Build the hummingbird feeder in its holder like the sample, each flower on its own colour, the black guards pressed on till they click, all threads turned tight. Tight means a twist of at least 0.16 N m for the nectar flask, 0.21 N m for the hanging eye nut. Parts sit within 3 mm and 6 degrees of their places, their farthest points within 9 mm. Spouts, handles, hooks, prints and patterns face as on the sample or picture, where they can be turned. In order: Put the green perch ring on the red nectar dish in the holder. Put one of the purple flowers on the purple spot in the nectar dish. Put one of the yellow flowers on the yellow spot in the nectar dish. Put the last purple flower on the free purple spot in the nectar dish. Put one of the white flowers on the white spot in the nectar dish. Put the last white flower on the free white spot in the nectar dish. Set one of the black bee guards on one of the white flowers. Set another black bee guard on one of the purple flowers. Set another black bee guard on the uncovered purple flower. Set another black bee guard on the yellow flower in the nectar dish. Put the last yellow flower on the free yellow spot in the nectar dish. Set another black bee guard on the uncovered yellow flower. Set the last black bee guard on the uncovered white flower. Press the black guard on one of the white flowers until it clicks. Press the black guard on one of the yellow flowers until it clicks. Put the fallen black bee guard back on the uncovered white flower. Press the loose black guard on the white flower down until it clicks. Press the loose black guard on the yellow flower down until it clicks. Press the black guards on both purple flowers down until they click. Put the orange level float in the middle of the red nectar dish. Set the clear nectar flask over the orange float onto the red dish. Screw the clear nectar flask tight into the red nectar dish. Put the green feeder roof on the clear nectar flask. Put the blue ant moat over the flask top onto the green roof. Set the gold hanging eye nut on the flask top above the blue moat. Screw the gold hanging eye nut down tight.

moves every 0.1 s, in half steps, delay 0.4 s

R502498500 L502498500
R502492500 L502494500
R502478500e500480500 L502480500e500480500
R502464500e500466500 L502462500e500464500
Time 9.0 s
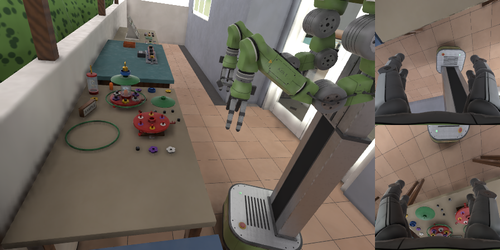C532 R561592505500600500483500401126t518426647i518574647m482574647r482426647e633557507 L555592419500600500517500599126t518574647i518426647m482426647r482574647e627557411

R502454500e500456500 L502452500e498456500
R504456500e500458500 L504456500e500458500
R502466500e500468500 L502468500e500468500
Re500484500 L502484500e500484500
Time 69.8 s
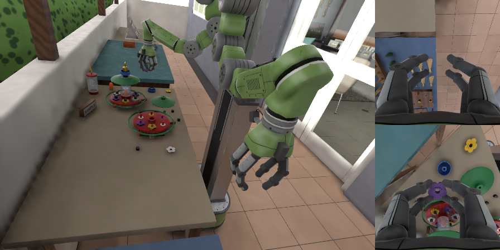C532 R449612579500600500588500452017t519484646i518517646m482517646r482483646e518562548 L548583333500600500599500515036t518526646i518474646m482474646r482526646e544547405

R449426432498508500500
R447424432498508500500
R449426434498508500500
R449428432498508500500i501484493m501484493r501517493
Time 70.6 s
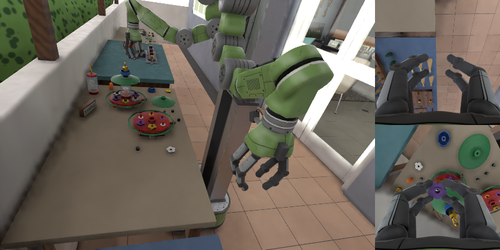C532 R431586556501600501582500443017t519484646i518517646m482517646r482483646e504550547 L548583333500600500599500515036t518526646i518474646m482474646r482526646e544547405

R437462417500506502500i501484493m501484493r501517493e435458469
R435474415498506502500i501483493m501483493r501517493e437460465 Le500500500
R435484413498508502500i501483493m501483493r501517493e436460461 Le500502500
R441492409498508502500i501484494m501484494r501517493e442466458 Le500504500
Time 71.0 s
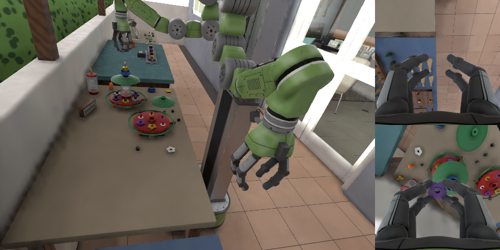C532 R419574540501600500579499438017t519484646i518517646m482517646r482483646e492540544 L548583333500600500599500515036t518526646i518474646m482474646r482526646e544547405

R452496404500508502500i501484494m501484494r501517493e447480452
R484500402500508504500i501484493m501484493r501517493e473496453
R522502406498508504500i501483493m501483493r501517493e506506458
R562500424498508502500i501483493m501483493r501517493e543506474 Le500500500
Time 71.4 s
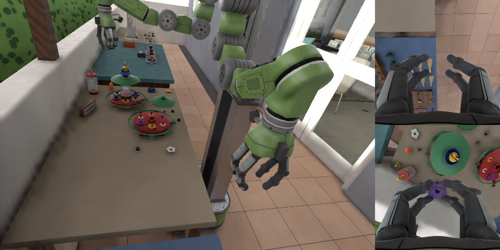C532 R405569521502600501575499434017t519484646i518517646m482517646r482483646e478531537 L548583333500600500599500515036t518526646i518474646m482474646r482526646e544547405

R592498446498508502500i501484494m501484494r501517493
R609504463498508500500i501484494m501484494r501517493
R612514472498508500500i501484494m501484494r501517493
R607526475500508498500i501484493m501483493r501517493
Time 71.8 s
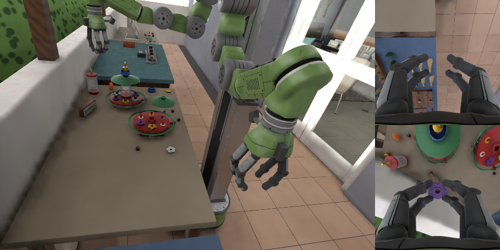C532 R404569501501600500571500430017t519484646i518517646m482517646r482483646e473528527 L548583332500600500599500515036t518526646i518474646m482474646r482526646e544547405

R603538477500506498500i501483493m501483493r501517493
R599550476500506498500i501483493m501483493r501517493
R597560476500508498500i501484494m501484494r501517494
R593566478500508498500i501484494m501484494r501517494
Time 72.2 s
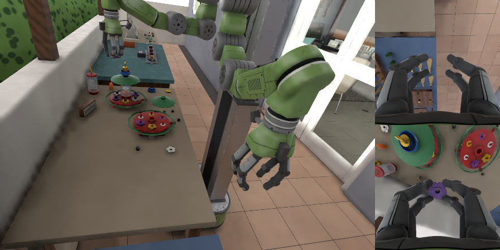C532 R425570493499600500567500426017t519484646i518517646m482517646r482483646e488532527 L549583333500600500599500515036t518526646i518474646m482474646r482526646e544547405

R590572482498508498500i501484494m501483494r501517494
R584574483498508498500i501483493m501483493r501517493
R580580482500508498500i501483493m501483493r501517493e546552525
R578582482500508498500i501483493m501483493r501517493
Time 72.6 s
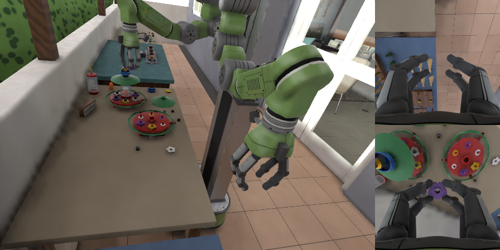C532 R445581487499600500563501422017t519484646i518517646m482517646r482483646e503541530 L548583332500600500599500515036t518526646i518474646m482474646r482526646e544547405

R576582482498508498500i501483493m501483493r501517493
R574578482498508500500i501483493m501483493r501517493
R570574483500508500500i501483493m501483493r501517493
R560562486500508500500i501484493m501483493r501517493
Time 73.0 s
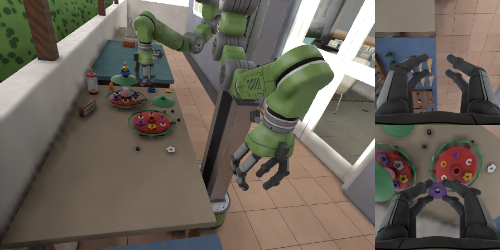C532 R462596483500600500559500419017t519484646i518517646m482517646r482483646e513553534 L548583333500600500599500515036t518526646i518474646m482474646r482526646e544547405

R547552489498508500500i501484493m501483493r501517493
R535538492i501484493m501483493r501517493
R525524497498504498500i501484494m501483493r501517493
R514512500i501484494m501483493r501517493
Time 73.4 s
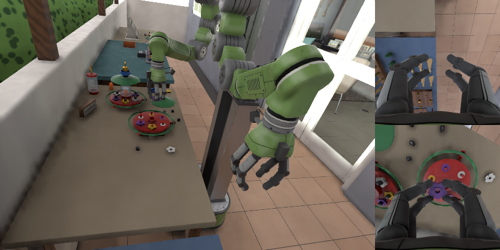C532 R477612478500600501554501416017t519484646i518517646m482517646r482483646e520563540 L548583333500600500599500515036t518526646i518474646m482474646r482526646e544548405

Ri501484494m501483493r501517493
Ri501484494m501483493r501517493
Ri501484494m501483493r501517493
Ri501484494m501483493r501517493
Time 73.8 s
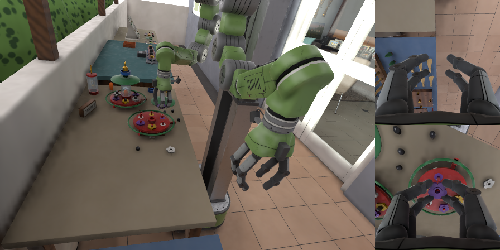C532 R483619477500600500551500414017t519484646i518517646m482517646r482483646e522566542 L548583333500600500599500515036t518526646i518474646m482474646r482526646e544548405

R504512502500502500500i501484494m501483493r501517493
R506528505500506502500i501484494m501483493r501517493
R506538505500506502500i501483494m501483493r501517493
R504542504i501483494m501483493r501517493
R504538502i501483493m501483493r501517493
R502532502i501483493m501483493r501517493
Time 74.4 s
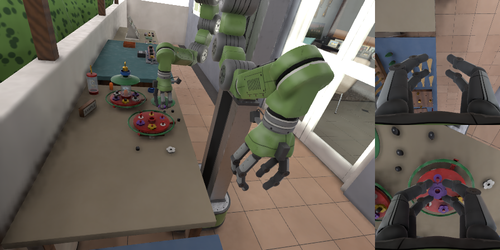C532 R484621477501600500550500413017t519484646i518517646m482517646r482483646e523567543 L548583333500600500599500515036t518526646i518474646m482474646r482526646e544548405

R502528502i501483493m501483493r501517493
R502528502i501484493m501483493r501517493
R502520502i501484493m501483493r501517493
Ri501484493m501483493r501517493
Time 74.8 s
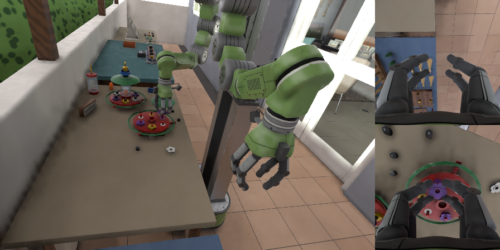C532 R485629477500600500548500412017t519484646i518517646m482517646r482483646e523569544 L548583333500600500599500515036t518526646i518474646m482474646r482526646e544548405

R500500502i501484494m501483493r501517493
Ri501484494m501483493r501517493
Rt499510496i501486495m501486495r501514494
R500500502t500504498i501494498m501494498r501506498
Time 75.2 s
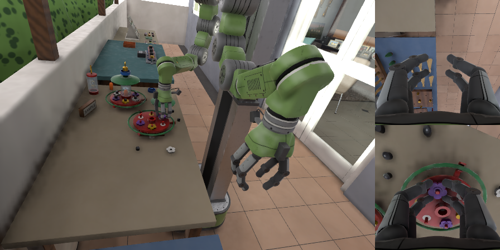C532 R485634477500600500548500412017t519484646i518517646m482517646r482483646e523571544 L548583333500600500599500515036t518526646i518474646m482474646r482526646e544548405

Rt500499500i500501500m500501500r500499500
R502502502t500499500r500499500
R502500502t500499500i500501500m500501500r500499500
R502494502t500498500i500502500m500502500r500498500
R500484502t500495500i500505500m500505500r500496500
R500472502t500490500i500510500m500510500r500491500
R500466502t500492500i500508500m500508500
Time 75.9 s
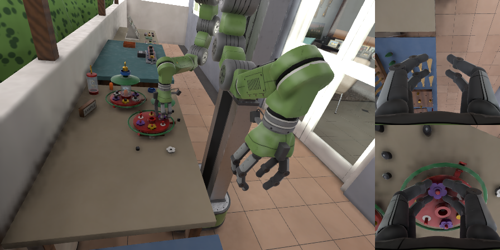C532 R485635477500600500548500412020t519482646i518518646m482519646r482481646e523571544 L548583333500600500599500515036t518526646i518474646m482474646r482526646e544548405

R502458502500502500500m500505500
R502450502
R500436502
R500426502
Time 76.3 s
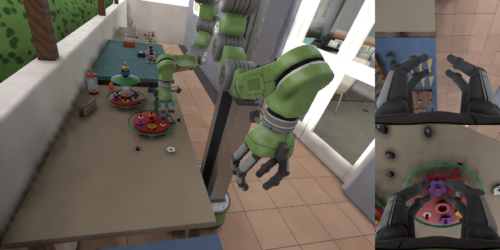C532 R484631477500600500548500412034t519475646i518525646m482525646r482476646e523570544 L548583333500600500599500515036t518526646i518474646m482474646r482526646e544548405

R500410500t500500501
R502394502500502500500
R494388503
R483388504
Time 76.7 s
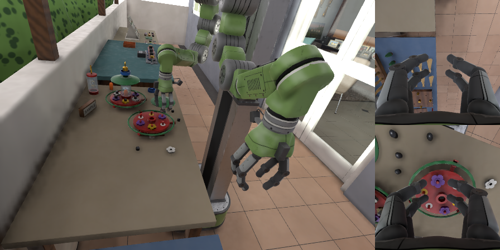C532 R485619477500600500547500412040t519472646i518528646m482528646r482472646e523568544 L548583333500600500599500515036t518526646i518474646m482474646r482526646e544548405

R461398510502502498500
R436414515
R413434521502502500500
R399452523
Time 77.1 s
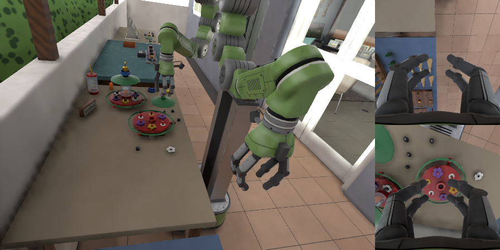C532 R484598477499600499546499411040t519472647i518528646m482528646r482472646e522560541 L548583333500600500599500515036t518526646i518474646m482474646r482526646e544548405

R391470526500502502500
R389480526
R389490526500502502500
R389494526500502502500
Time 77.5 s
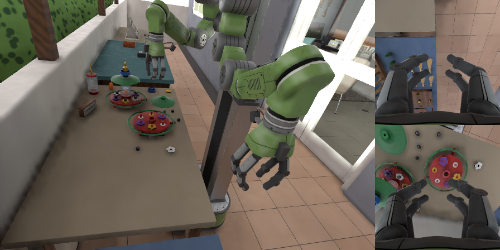C532 R470582480500600500545500411040t519472647i518528646m482528646r482472646e517547536 L548583333500600500599500515036t518526646i518474646m482474646r482526646e544548405

R390498532
R391500539500502502500
R398500551e434484495
R403500562500502502500e439482504
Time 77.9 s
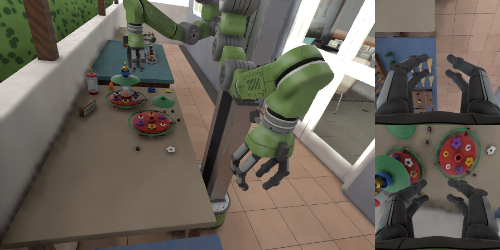C532 R447578485501600500544500410040t519472647i518528646m482528646r482472646e506542530 L548583333500600500599500515036t518526646i518474646m482474646r482526646e544548405

R415500577e450486515
R428500589500502504500e457494524
R445500601e474494531 Le500502498
R460500608502502502500
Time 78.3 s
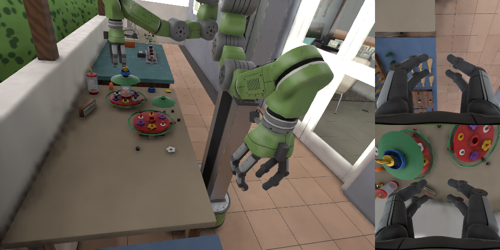C532 R425578494501600500543499410040t519472647i518528646m482528646r482472646e491539527 L548583332500600500599500515036t518526646i518474646m482474646r482526646e544547405

R478500614502504502500
R492498616
R504500617
R510502616500502500500
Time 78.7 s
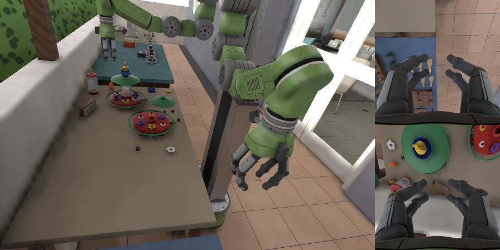C532 R411578512500600499542499409040t519472647i518528646m482528646r482472646e483536532 L548583333500600500599500514036t518526646i518474646m482474646r482526646e544548405

R512508616
R514516614
R514528612502502500500
R513540606
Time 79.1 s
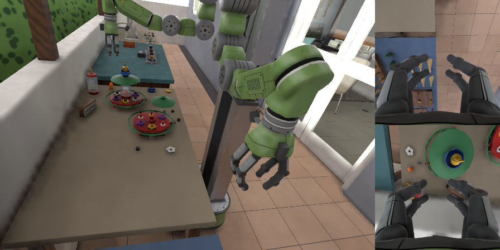C532 R410578539500600499540499408040t519472647i518528646m482528646r482472646e484536543 L548583333500600500599500515036t518526646i518474646m482474646r482526646e544548405

R512558598502502500500
R511576584
R508592561502502500500
R506602541e507542511
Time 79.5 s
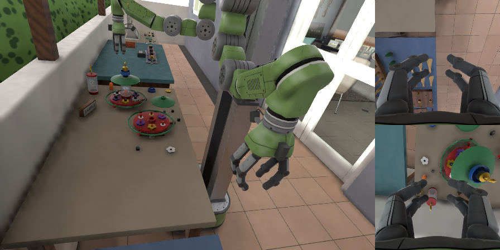C532 R412584561500600499539499408040t519472647i518528646m482528646r482472646e486539551 L548583333500600500599500515036t518526646i518474646m482474646r482526646e544548404

R504612521e508540505
R503614506500502502500 Le500494504
R502610500500504502500
R500604500
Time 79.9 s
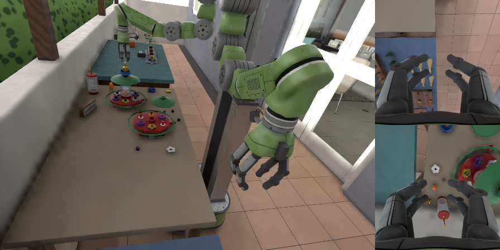C532 R413599574500600500538500408040t519472647i518528646m482528646r482472646e487545554 L548583333500600500599500515036t518526646i518474646m482474646r482526646e544548404

R500592500
R502574498502502502500
R502552498
R502536498
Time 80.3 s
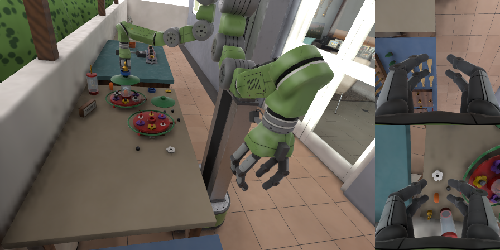C532 R414624576500600499537499407040t519472647i518528646m482528646r482472646e487555555 L548583333500600500599500515036t518526646i518474646m482474646r482526646e544547405

R500518500
hold
hold
hold
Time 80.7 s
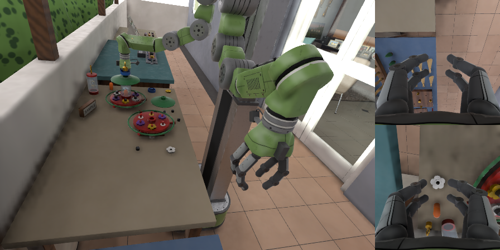C532 R414636576500600500536500407040t519472647i518528646m482528646r482472646e487558555 L548583333500600500599500515036t518526646i518474646m482474646r482526646e544547405

hold
hold
R504500500
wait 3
R500514502498498500500
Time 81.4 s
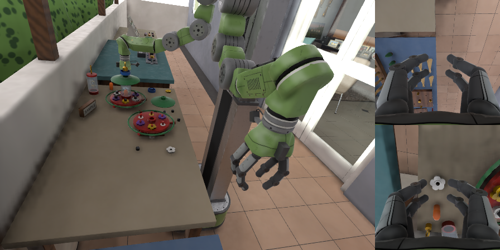C532 R414637575500600500536500407040t519472647i518528646m482528646r482472646e487559555 L548583333500600500599500515036t518526646i518474646m482474646r482526646e544547405

R500528502498494498500
R500536502500492498500
R498534500500492500500
R500528500500494502500
R502518502500494502500
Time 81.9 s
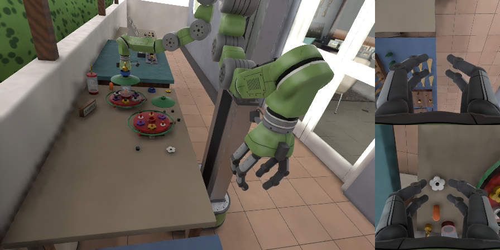C532 R414638575500600500536500407040t519472647i518528646m482528646r482472646e486559555 L548583333500600500599500515036t518526646i518474646m482474646r482526646e544547405

R504510500
hold
hold
hold
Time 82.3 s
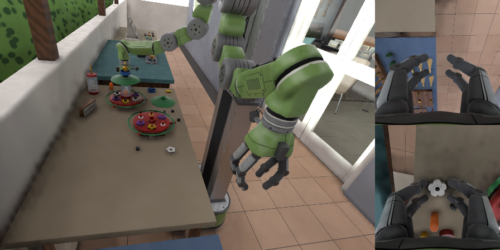C532 R413645575501600500541500409040t519472647i518528646m482528646r482472646e484560556 L548583333500600500599500515036t518526646i518474646m482474646r482526646e544547405

R500500502t500504500i500498501m500498501r500502501
R500502502t500509500i500493501m500492501r500508501
R502502502t500513499i500489500m500489500r500511500
Rt500513500i500487500m500487500r500513500
Rt500505500i500488500m500488500r500512500
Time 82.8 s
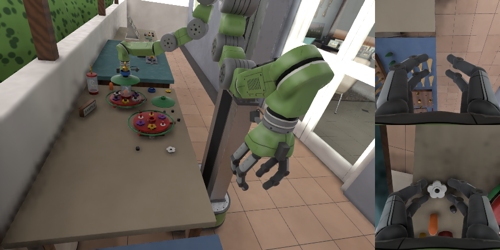C532 R414647575500600500543500410040t519472647i518528646m482528646r482472646e484560556 L548583333500600500599500515036t518526646i518474646m482474646r482526646e544547405

Rt500499500i500500499m500500499r500505500
Rt500506497i500492497m500492497r500507497
Rt500513494i500486493m500485493r500514493
Rt500516493i500479491m500478491r500520491
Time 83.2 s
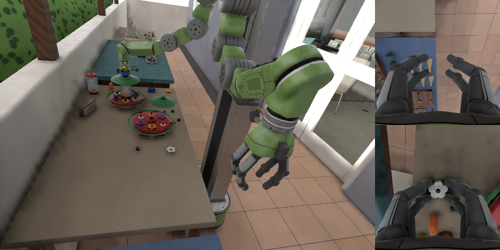C532 R413647575500600500543500410020t519484647i518520647m482519647r482481647e484560556 L548583333500600500599500515036t518526646i518474646m482474646r482526646e544547405

R502500502
R502492502t499514495r500518492
R502484502
R502476500
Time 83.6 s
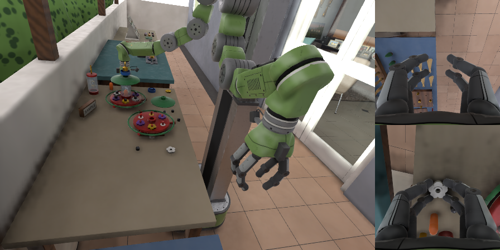C532 R413647575500600500543500410018t519485646i518519647m482518647r482483647e484560556 L548583333500600500599500515036t518526646i518474646m482474646r482526646e544547405

R502474500
R500480502
R502492502
hold
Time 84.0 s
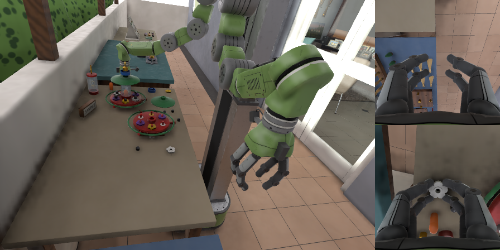C532 R413646575500600500543500410016t519486646i518518646m482517646r482484646e484560556 L548583333500600500599500515036t518526646i518474646m482474646r482526646e544547405

hold
R500476502500496500500
R502448502500492500500
R500416500500490500500
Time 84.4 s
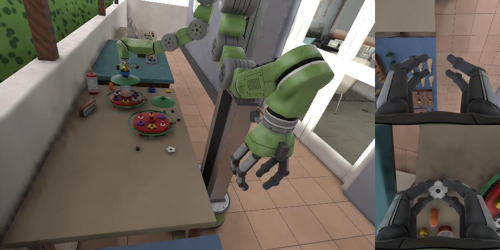C532 R414642575500600500543500410016t519486646i518518646m482517646r482484646e485559556 L548583333500600500599500515036t518526646i518474646m482474646r482526646e544547405

R502398498500488500500
R497386490500488500500
R492388477498488498500
R481404452498486498500e483456486
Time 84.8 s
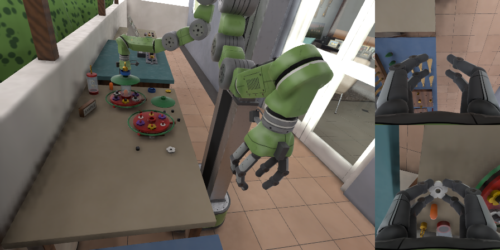C532 R414635575500600500546500411016t519486646i518518646m482517646r482484646e486558555 L548583333500600500599500515036t518526646i518474646m482474646r482526646e544547405

R472424425500486498500
R464448406500486498500
R463466397500488500500
R461478393498488500500
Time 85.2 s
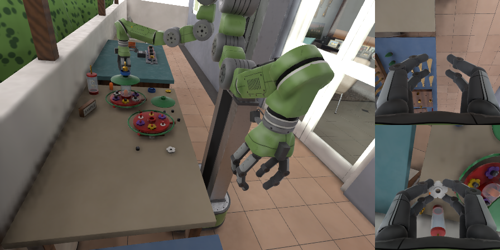C532 R412613572500600500553500415016t519486646i518518646m482517646r482484646e488553554 L548583333500600500599500515036t518526646i518474646m482474646r482526646e544547405

R461486391498488500500
R463492391498488500500
R467496392498488502500
R478500389498488502500
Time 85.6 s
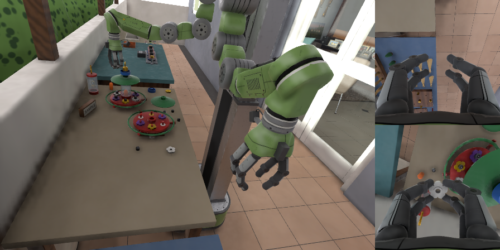C532 R405603552500600501561501421016t519486646i518518646m482517646r482484646e482546548 L548583333500600500599500515036t518526646i518474646m482474646r482526646e544547405

R490500388500486500500
R508498386500486500500
R526498388498488502500
R549500399498488502500
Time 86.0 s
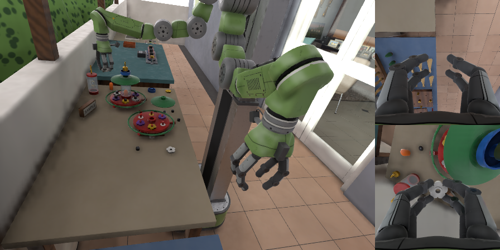C532 R397602529501600500568500426016t519486646i518518646m482517646r482484646e474543540 L548583333500600500599500515036t518526646i518474646m482474646r482526646e544547405

R568498411498488500500
R585498423498488500500
R595498436498488500500
R604500447498486500500
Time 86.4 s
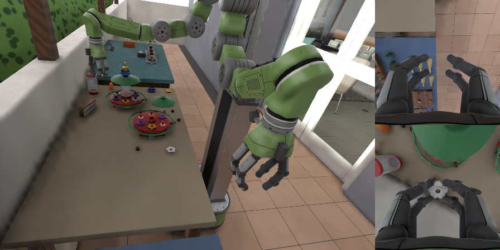C532 R399602506500600501574500433016t519486646i518518646m482517646r482484646e472542530 L548583332500600500599500515036t518526646i518474646m482474646r482526646e544547405

R607500455500486500500
R609502457500488498500
R609504459500488498500
R609510459498488498500
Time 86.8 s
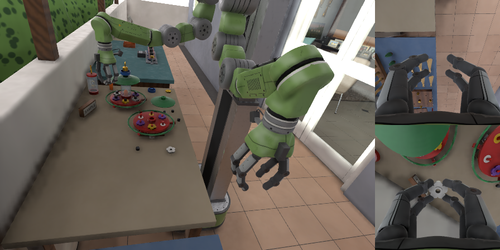C532 R417602490500600500580500440016t519486646i518518646m482517646r482484646e483547525 L548583332500600500599500515036t518526646i518474646m482474646r482526646e544547405

R609518461498488498500
R598530464500488498500
R584544471500488498500
R550558483500488498500
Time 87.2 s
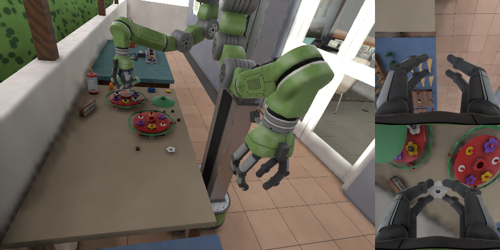C532 R439602480500600500585501447016t519486646i518518646m482517646r482484646e498551526 L548583333500600500599500515036t518526646i518474646m482474646r482526646e544547405

R521562494498488498500
R502550500498490500500
R500534502498492500500
R500516502
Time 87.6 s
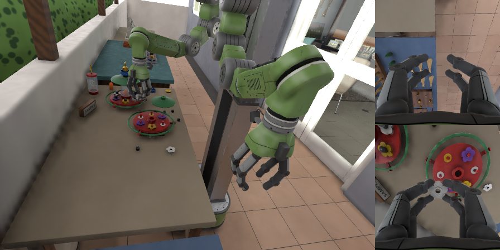C532 R457610473500600500589500455016t519486646i518518646m482517646r482484646e509556529 L548583333500600500599500515036t518526646i518474646m482474646r482526646e544547405

hold
hold
hold
hold
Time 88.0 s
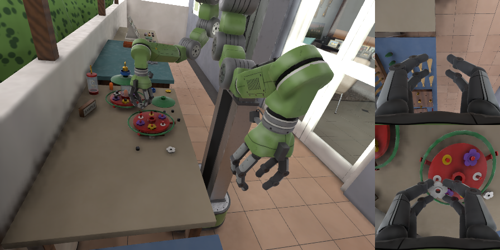C532 R458619472501600500592499461016t519486646i518518646m482517646r482484646e510560530 L548583333500600500599500515036t518526646i518474646m482474646r482526646e544547405

R500516504500502502500
R500534504500506502500
R500544504
R500542502500504500500
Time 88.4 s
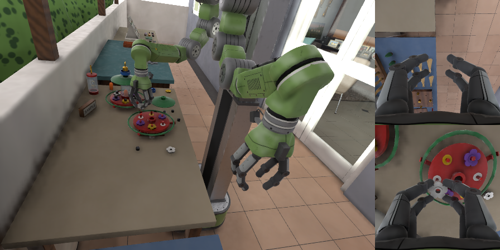C532 R458619472501600500592499461016t519486646i518518646m482517646r482484646e510560530 L548583333500600500599500515036t518526646i518474646m482474646r482526646e544547405

R500536502
R502530502
R502528504
R502526502
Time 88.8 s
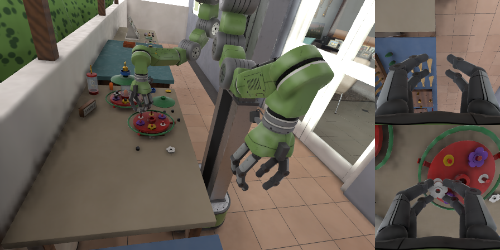C532 R458626473500600500591500458016t519486646i518518646m482517646r482484646e510562530 L548583333500600500599500515036t518526646i518474646m482474646r482526646e544547405

R502516502
hold
hold
R502500502t499510496i501485495m501485495r501514495
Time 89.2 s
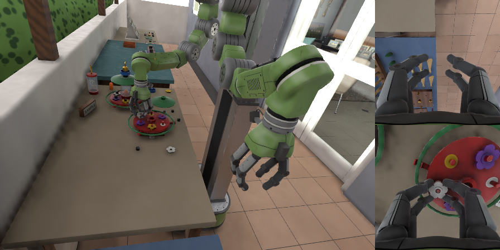C532 R458633473500600500591500458016t519486646i518518646m482517646r482484646e510564529 L548583332500600500599500515036t518526646i518474646m482474646r482526646e544547405

R502502502t500504499i500495499m500495499r500505499
Rt500499500i500501500m500501500r500499500
R502500502t500499500i500501500m500501500r500499500
R502494504t500498500i500501500m500501500r500498500
R502484504t500498500i500502500m500502500r500498500
